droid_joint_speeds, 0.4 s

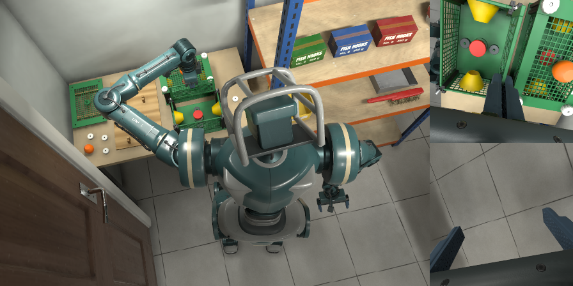R joints 22 34 -124 57 -131 32 -110, 56 -375 435, -29 -25 -92, -7 97 -24, 110. L joints 95 57 -92 112 94 -91 -24, 422 243 986, -1 0 -100, 98 19 -1, 3. Torso joints 396. Base. Camera -342 98 2205, 39 4 -92, -1 -100 -5

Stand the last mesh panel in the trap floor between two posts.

[0.00, 0.00, 0.00, 0.00, 0.00, 0.00, 0.00, 0.00, -0.05, 0.01, -0.03, 0.03, -0.08, 0.07, 0.04, 1.00, 0.000, 0.000, 0.000, 0.000]
